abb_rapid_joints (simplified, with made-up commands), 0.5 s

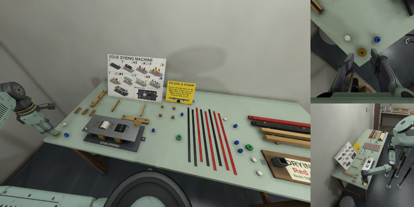R joints -84 100 94 68 79 90 76, 632 483 56, 0 0 -100, -87 -50 0, 46. Torso joints 619. Base. Camera 237 -12 552, 71 -11 -70, -15 -99 0
MoveAbsJ [-84.2,99.7,93.9,68.4,79.4,90.2,76.1], v10, fine, tool0;
g_MoveTo 46.0;
Set_torso [618.5];
Set_base [0.0,0.0,0.0];

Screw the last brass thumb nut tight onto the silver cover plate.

MoveAbsJ [-84.3,98.4,94.8,68.9,80.5,88.7,75.9], v40, fine, tool0;
